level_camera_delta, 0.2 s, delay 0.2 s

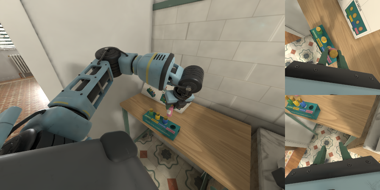R 216 351 72, 9 81 58, 98 1 -17, 42. L 147 309 385, -7 90 43, 99 1 14, 27. Base. Head 55 32. Camera 482, 0 53 85, 100 0 0

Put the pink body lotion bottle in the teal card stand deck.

R500500500 L526548470499506499494 B500500500 E499500
